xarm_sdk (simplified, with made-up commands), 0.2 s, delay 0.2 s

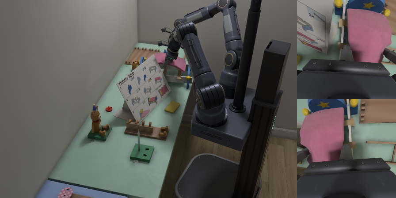R 549 -322 132, 27 25 -93, 36 -92 -14, 0. L 498 -192 133, 37 0 -93, 35 -93 14, 0. Base. Camera -347 1520 1191, 40 -72 -57, -87 -49 0
right.set_servo_cartesian([548.6, -322.4, 132.3, -171.3, -20.0, 18.2])
right.set_gripper_position(0)
left.set_servo_cartesian([497.6, -191.8, 133.4, 171.4, -19.9, 23.8])
left.set_gripper_position(0)
base.move(0.0, 0.0, 0.0)

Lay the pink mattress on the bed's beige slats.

right.set_servo_cartesian([549.3, -320.9, 119.6, -171.2, -20.0, 18.2])
left.set_servo_cartesian([497.4, -190.6, 120.3, 171.4, -19.9, 23.8])
base.move(0.0, -0.1, 0.0)
